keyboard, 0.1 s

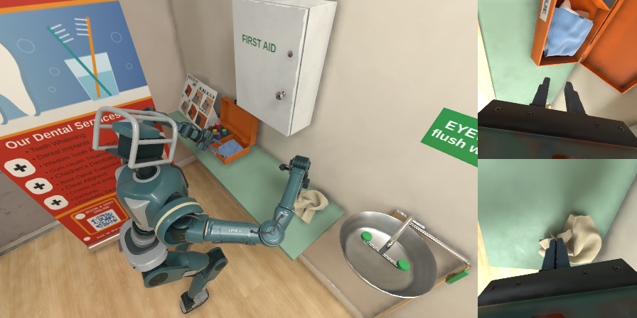R 241 835 634, 7 100 4, 48 -7 88, 2. L -147 794 946, 69 70 21, 50 -66 56, 30. Base. Camera 935, -3 69 73, 100 4 0

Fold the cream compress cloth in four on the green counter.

R> a6 r9 w2 e1 l1 x2 L> d4 r1 s5 k2 l1
